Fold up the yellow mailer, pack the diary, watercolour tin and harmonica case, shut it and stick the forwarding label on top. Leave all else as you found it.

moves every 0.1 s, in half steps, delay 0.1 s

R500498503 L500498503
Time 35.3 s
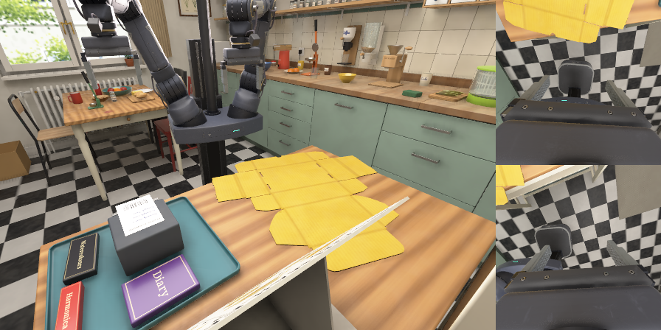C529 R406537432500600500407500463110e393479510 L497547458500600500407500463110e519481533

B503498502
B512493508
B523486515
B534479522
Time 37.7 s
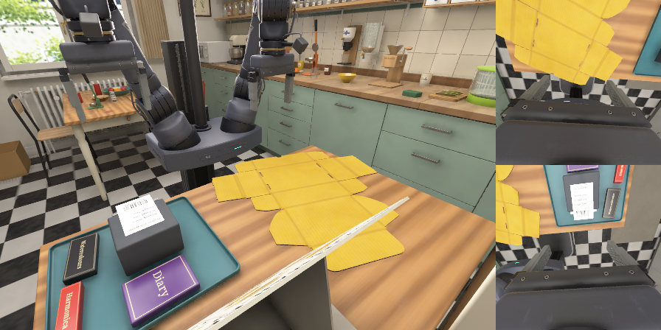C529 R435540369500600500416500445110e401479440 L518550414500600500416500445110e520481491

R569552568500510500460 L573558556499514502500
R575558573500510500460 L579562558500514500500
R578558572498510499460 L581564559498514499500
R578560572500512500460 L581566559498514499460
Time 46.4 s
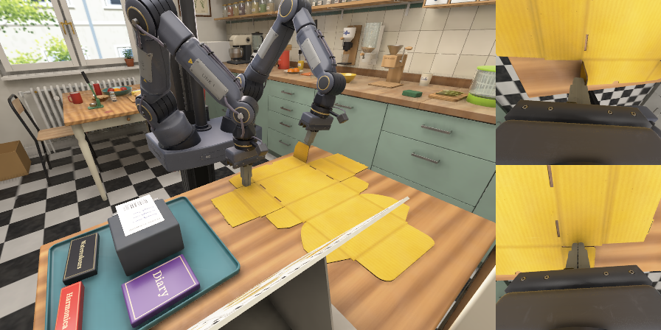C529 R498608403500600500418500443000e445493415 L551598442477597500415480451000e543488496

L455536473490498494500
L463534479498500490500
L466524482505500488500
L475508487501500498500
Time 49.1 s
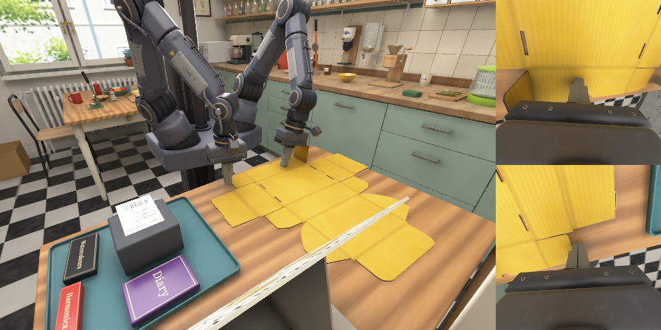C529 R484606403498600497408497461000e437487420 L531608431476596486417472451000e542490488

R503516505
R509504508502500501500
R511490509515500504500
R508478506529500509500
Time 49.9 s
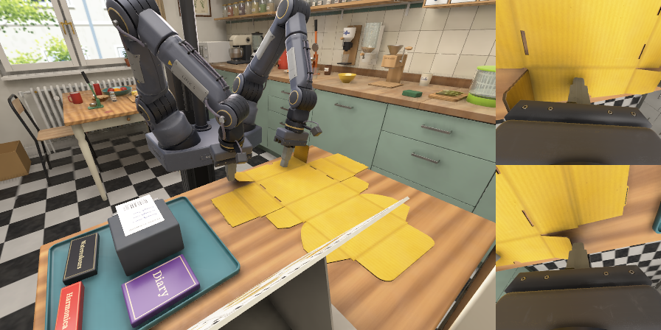C529 R486602405493596526409504458000e437493412 L531608431477596486417473451000e542490488

R554470532501480467500
R566486542486504473500
R567502545478512479500
R563514540476510482500
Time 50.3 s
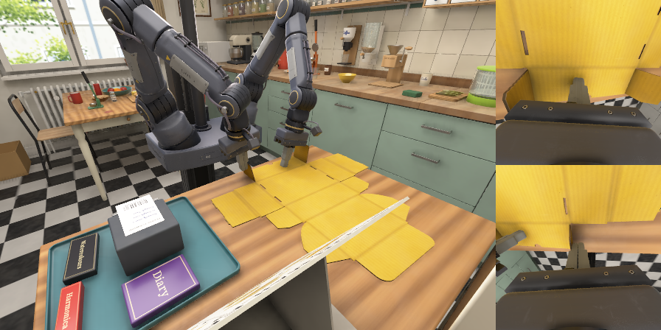C529 R498597411509597523416520449000e433492412 L531608431477596486417473451000e541490488

R553528534482506487500
R542536527488502493500
R535534524490500502500
R529526522491500511500
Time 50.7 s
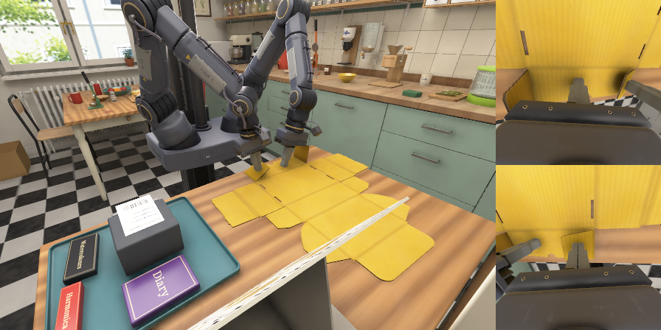C529 R509604418517598510416520450000e443490418 L531608431476596486417472451000e542490488

R518512513
hold
R498500499500500500500
hold
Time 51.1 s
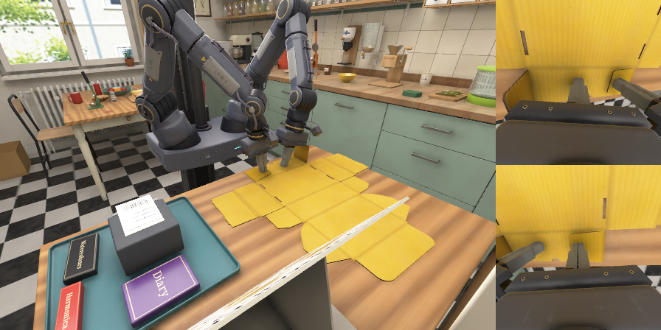C529 R512606420512599507415514449000e451492420 L531608431476596486417472451000e542490488

hold
R503484503499498502500
R508468496 L499510502
R521462465497496503500e495504488 L499498502501500498500
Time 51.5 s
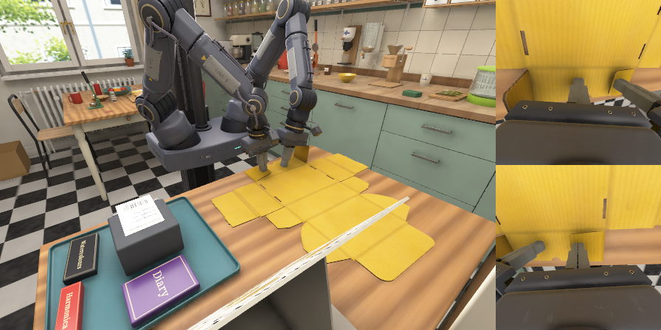C529 R513604420511599507415513449000e451492421 L531608431476596486417472451000e542490488

R527466427496494507500 L504484498503500497500
R516480396495494509500 L527466483505500494500
R498492384496492507500 L555454465506500490500
R485498381496492507500 L581462453507500488500
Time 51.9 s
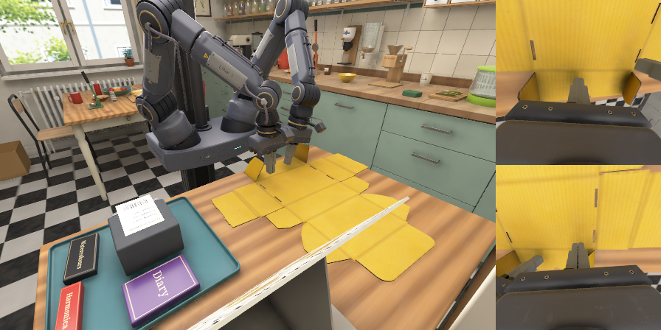C529 R517598403506600505417508445000e451494417 L535603428480597488417476450000e540489488

R481500380495494506500 L600476445507500488500
R481500380494494508500 L612490447509500486500
R481502382494492508500 L612498450507500485500
R481506388496492507500 L615502450507500485500
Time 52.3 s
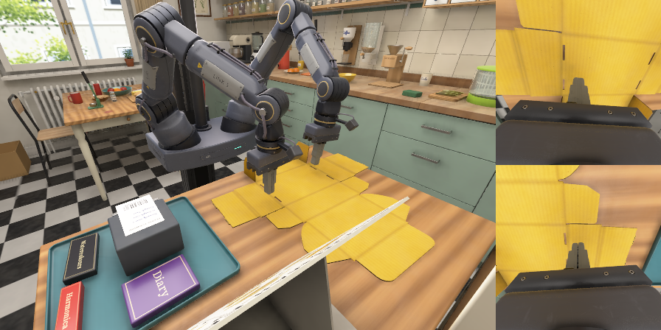C529 R513598376500600502420501440000e451502408 L557599416489599494415488449000e541494481

R483512408496494507500 L608504452506500487500
R489520441 L598508457506500487500
R495524475 L582510464505500488500
R498518493 L549518478
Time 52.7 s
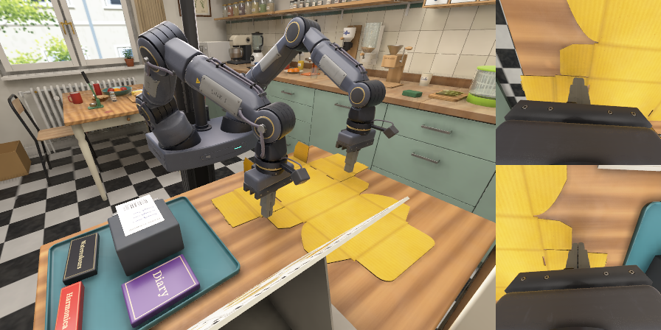C529 R510602359496600500422497437000e453511401 L580600405498600500414498449000e546506470

L519522493500500497500
R499500502 L506516499
L500504500
hold
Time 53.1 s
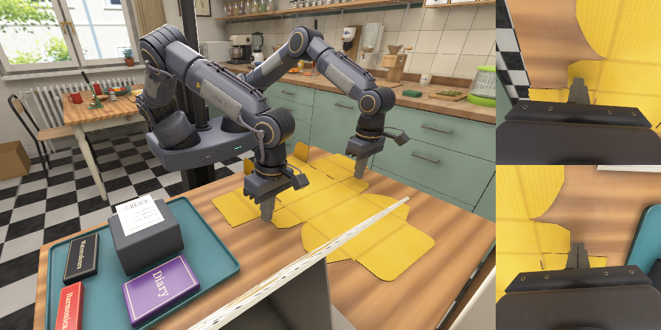C529 R510603358496600500422497437000e454512401 L585604403500600500414500449000e549513466

hold
hold
R497510503 L499512502
R499522504498500499500 L499526502
R500526503 L499528502
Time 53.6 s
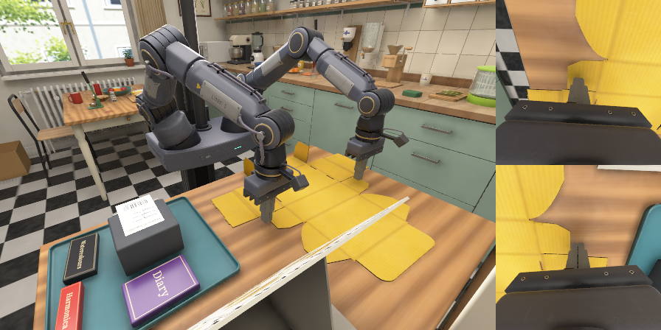C529 R510605359496600500422497437000e454513400 L585606403500600500414500449000e549513466

R502520504 L499520502
R506510505
R510502506498500499500
R512490507489500488500
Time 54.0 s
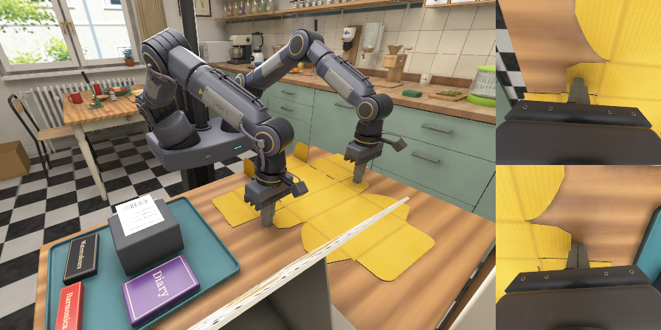C529 R511609359496600499422497438000e455514400 L585608403500600500414500449000e549515465

R508478506480500478500
R511468509474498468500
R517462511477502465500
R525458520495522465500
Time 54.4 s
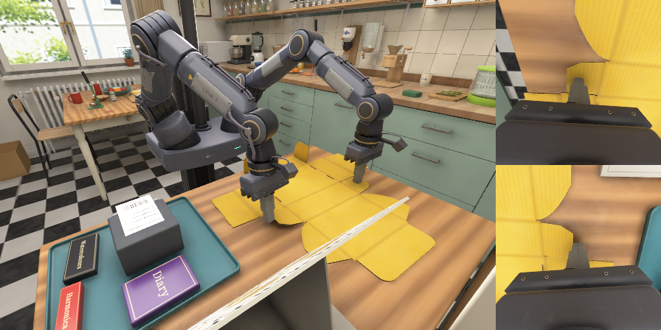C529 R512604360513598483422500438000e450506404 L585608403500600500414500449000e549515465

R535458529517536467500
R550472537528518485500
R564486543530494502500
R566504542528488510500
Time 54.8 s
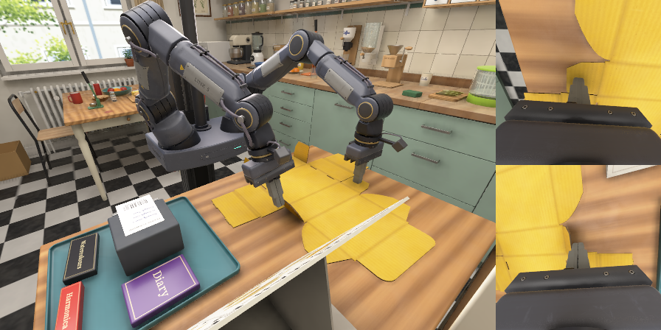C529 R520597365526596491415519452000e445501406 L585608403501600500414500449000e549515465

R562514541527492512500
R555530538521494509500
R544538529510496506500
R536534525501500508500
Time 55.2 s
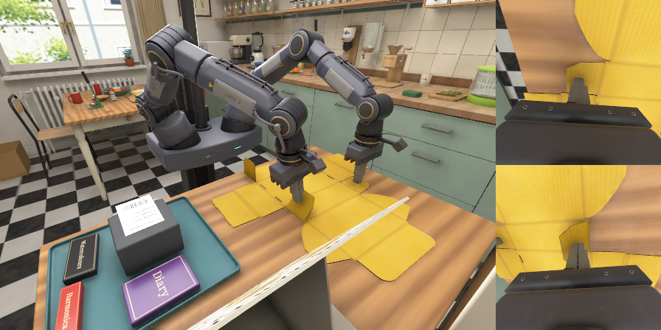C529 R533602373519598509416521450000e457513402 L585608403500600500414500449000e549515465

R532524521495500512500
R523506516497500503500
R515494510505500491500
R526492516508500484500
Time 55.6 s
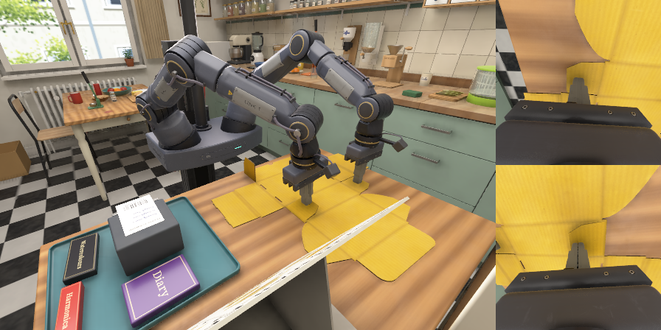C529 R539605377515599509415517450000e466518404 L585608403500600500414500449000e549515465

R541498526508500484500
R533508523506500490500e506520492
R511516509e502520491 L497508503
R500520500 L500496503
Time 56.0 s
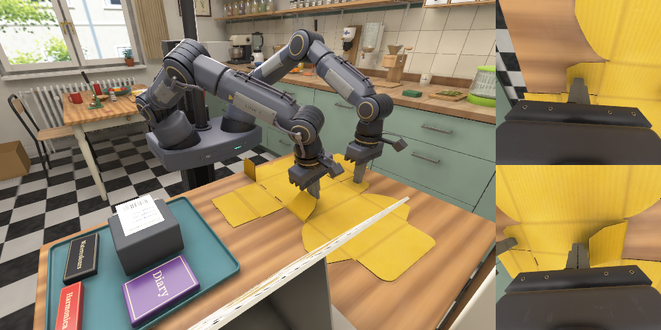C529 R546606381524596514417527451000e465520403 L585608403500600500414500449000e549515465

R497516500 L505482507502502501500
R497514500 L529478519504514498500
L547488528505526497500
L539498525505522497500
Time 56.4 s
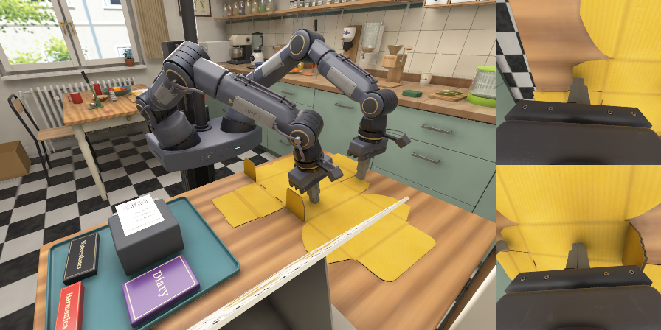C529 R546608380524596514418528451000e465522402 L589605406501600502411502455000e550515466

L517502511
L505500504
hold
L500498500
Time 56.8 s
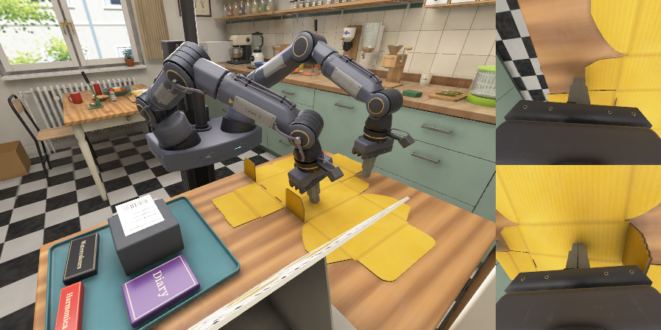C529 R546608380524596514418528451000e465522402 L593606408502600504408503462000e552516467

hold
L497500500
L500512500
L498522499500498500500
L493516496
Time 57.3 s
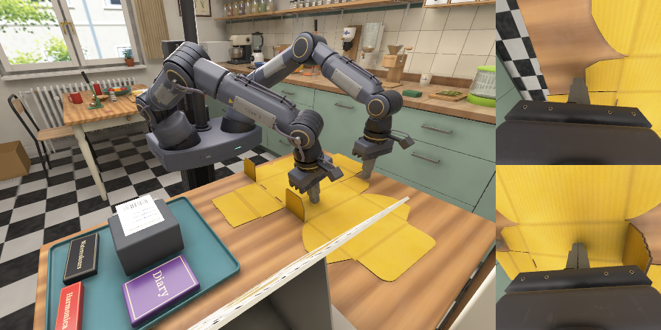C529 R546608380524596514418528451000e465522402 L593607408502600504408503461000e553517466

L490504494496500499500
L490490494483502496500
L491478495471500491500
L487466494461500491500
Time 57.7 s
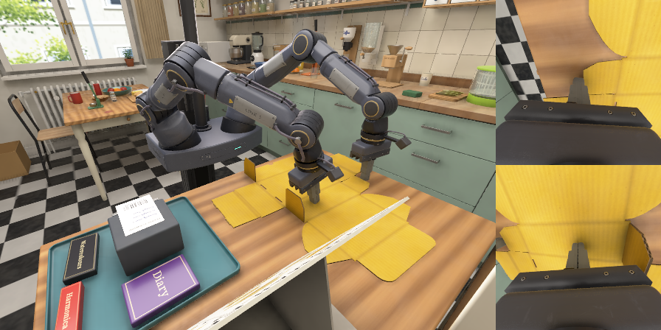C529 R546608380524596514417528451000e465522402 L592608407505600495408502461000e552515468

L481462492459498497500
L469460487467480514500
L457460480480464530500
L443472471500480531500
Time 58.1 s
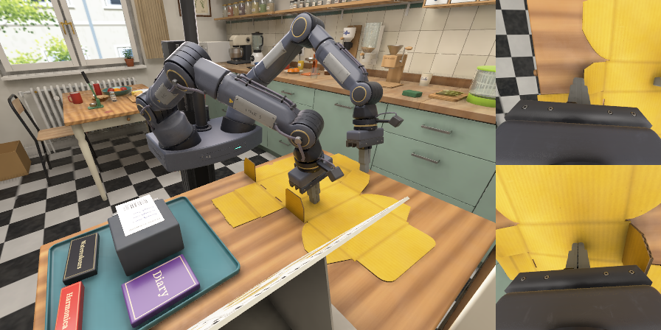C529 R546608380524596514418528451000e465522402 L589600405504595470413489452000e553503480

L431488461514504527500
L431504458522512521500
L437514463524510518500
L445528470518506513500
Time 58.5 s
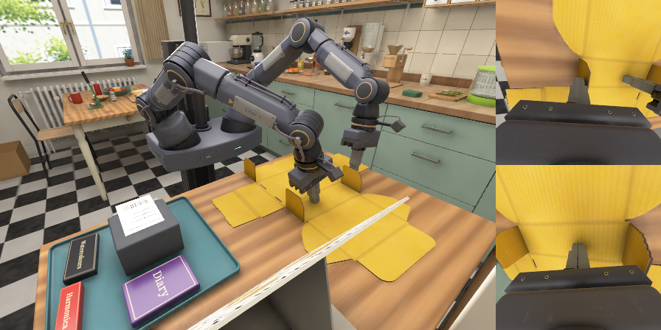C529 R546608380524596514418528451000e465522402 L576598397487597481416479449000e551507474

L454540474512502505500
L463536479508502496500
L469524482508500491500
L481512489505500491500
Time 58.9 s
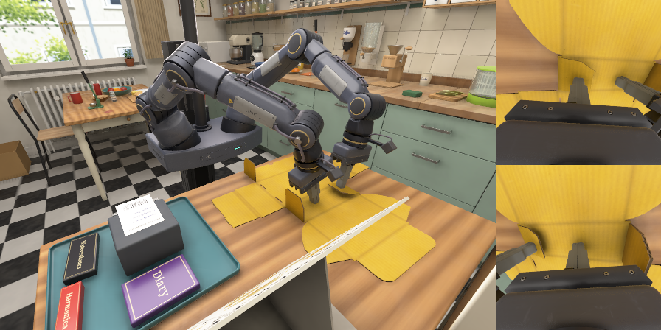C529 R546608380524596514418528451000e465522402 L566605392485598491416483449000e548515464

hold
hold
L499486504498510499500
L495472509500522497500
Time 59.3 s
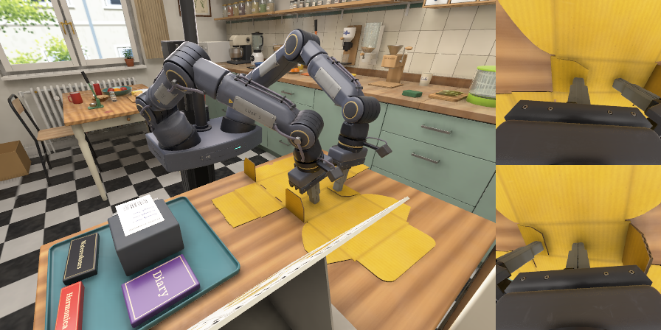C529 R546608380524596514418528451000e465522402 L565606391488599493415486450000e545515462

R496506502497490500500 L484460531500542497500
R496496502496478499500 L474454556500562497540
R491482505491458498500 L473454579498574496540
R485470511487440497500 L474456593498580493540
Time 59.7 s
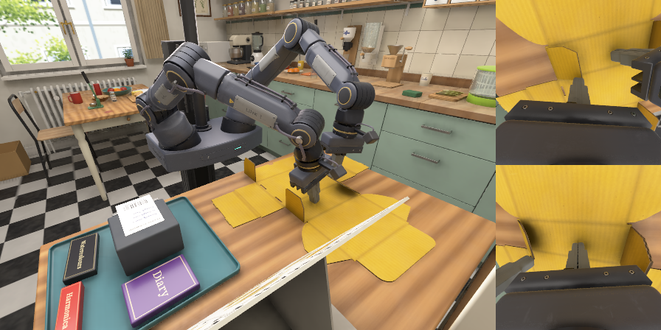C529 R545607380523596514424527441000e465522402 L561597400489599496402488484000e545508468

R481468529483428496500 L480456603498582493540
R480476543481420495540 L483458608499584494540
R484486554483418496540 L480468608499586494540
R487492557481418497540 L471480606501584493540
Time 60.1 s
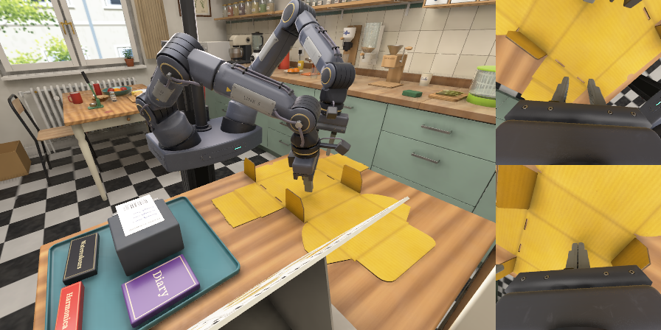C529 R542602387518597513468519407000e462517403 L557589422493600500411493545044e545494486

R497496557483418496540 L463492594502576494529
R505498556483418496540 L460500579501566496500
R509504552483424496540 L469508552500540497500
R508510543485434496540 L483510530500516500500
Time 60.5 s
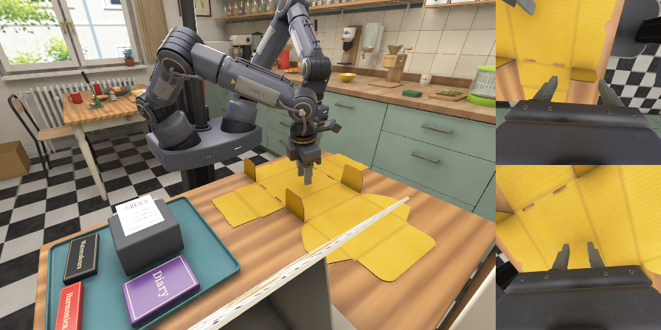C529 R542601399513599509529505404040e462514405 L550588440498600503446497584080e543486503

R507516526491460498537 L491508514
R503520515497484500500 L495504506
R498514506
hold
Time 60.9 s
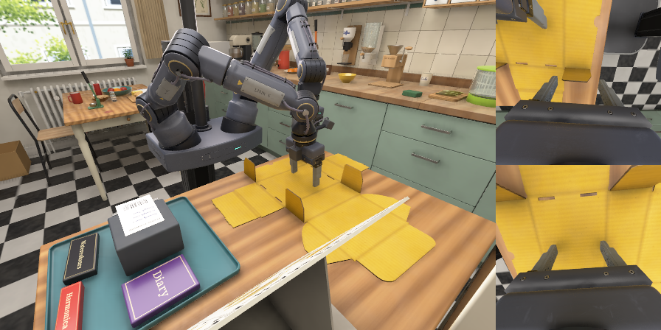C529 R544605405512599508552500415084e465515406 L549589443498600503449497586080e542485505

R498500499
hold
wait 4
R496498502
Re496504492
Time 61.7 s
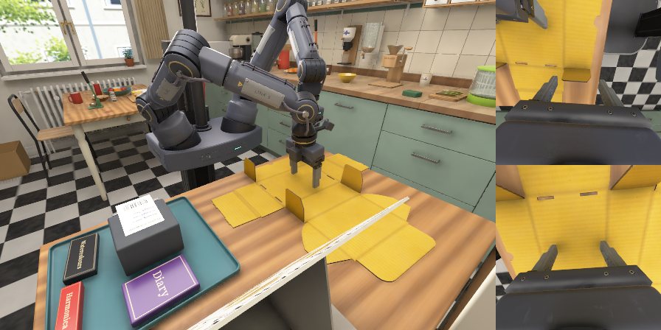C529 R544605404512599508552500414084e465516406 L549589443498600503449496586080e542485505

hold
hold
hold
R498508499 L497524500
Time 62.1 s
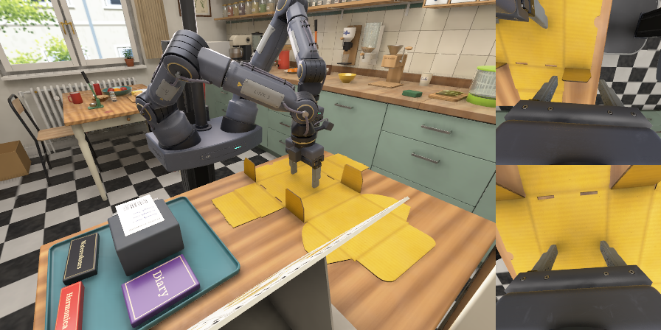C529 R543605404512599508552500414084e464516405 L549589443498600503449496586080e543485505

R498516499 L497550500501500498500
R498520499 L497562500
R497518500 L498556499
R497516500 L504530493498500499500
